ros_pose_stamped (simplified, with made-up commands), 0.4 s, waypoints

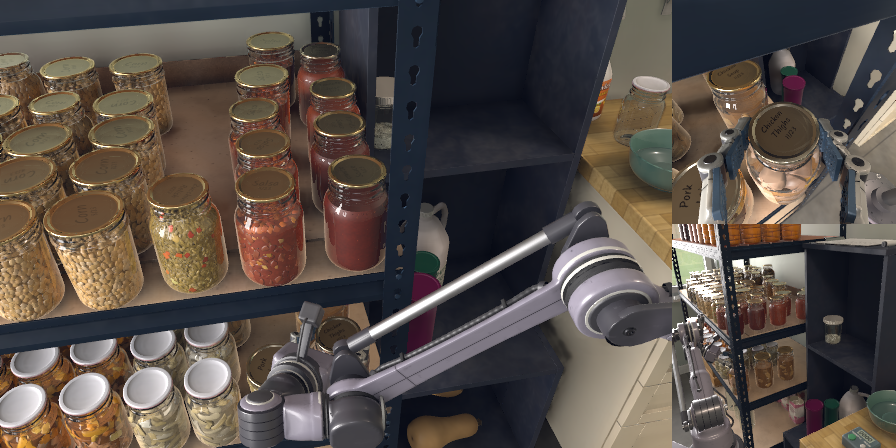R 477 274 180, 37 -82 -43, -91 -41 -2, 67. Camera 76 640 830, 58 -53 -62, -68 -73 -2
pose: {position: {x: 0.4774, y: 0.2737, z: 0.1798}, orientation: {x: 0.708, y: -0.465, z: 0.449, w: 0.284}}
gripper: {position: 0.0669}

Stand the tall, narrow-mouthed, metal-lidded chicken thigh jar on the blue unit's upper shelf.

pose: {position: {x: 0.4206, y: 0.3173, z: 0.2082}, orientation: {x: 0.739, y: -0.410, z: 0.470, w: 0.254}}
gripper: {position: 0.0571}
